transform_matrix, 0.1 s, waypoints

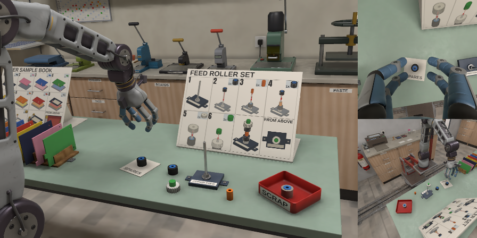R 814 -81 153, 34 -5 -94, -14 -99 1, 43, tips 19 -29 146, 18 30 146, -18 29 146, -18 -29 147. Camera -91 -617 552, 85 38 -35, 38 -92 -8
matrix: 0.929 -0.138 0.343 0.814 -0.127 -0.990 -0.054 -0.081 0.348 0.006 -0.938 0.153; gripper: 0.043; thumb: 0.019 -0.029 0.146; index: 0.018 0.030 0.146; middle: -0.018 0.029 0.146; ring: -0.018 -0.029 0.147

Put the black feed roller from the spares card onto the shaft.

matrix: 0.920 -0.178 0.348 0.814 -0.167 -0.984 -0.062 -0.070 0.354 -0.001 -0.935 0.106; index: 0.018 0.029 0.146; ring: -0.018 -0.029 0.146
